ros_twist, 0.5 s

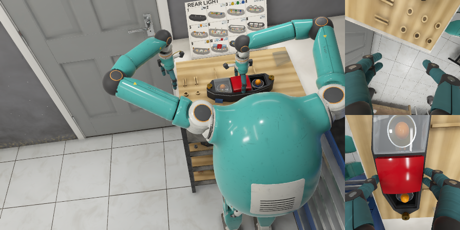R 389 11 967, 2 -1 -100, 100 2 2, 93, tips 0 -58 145, 12 52 147, -12 52 146. L 391 341 1042, -2 1 -100, -94 -34 1, 88, tips 0 53 146, 12 -52 147, -12 -52 147. Base. Camera -637 251 2099, 61 7 -79, -5 -99 -12

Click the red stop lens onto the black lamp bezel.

right_twist: {linear: {x: -0.005, y: -0.001, z: 0.006}, angular: {x: 0.03, y: 0.05, z: 0.00}}
right_gripper: {position: 0.096}
right_thumb: {thumb_x: 0.000, thumb_y: 0.008, thumb_z: 0.000}
right_index: {index_x: 0.000, index_y: 0.002, index_z: 0.000}
right_middle: {middle_x: 0.000, middle_y: 0.003, middle_z: 0.000}
left_twist: {linear: {x: 0.000, y: 0.000, z: 0.000}, angular: {x: 0.00, y: 0.00, z: 0.00}}
left_gripper: {position: 0.088}
left_thumb: {thumb_x: 0.000, thumb_y: 0.000, thumb_z: 0.000}
left_index: {index_x: 0.000, index_y: 0.000, index_z: 0.000}
left_middle: {middle_x: 0.000, middle_y: 0.000, middle_z: 0.000}
cmd_vel: {linear: {x: 0.000, y: 0.000}, angular: {z: 0.000}}
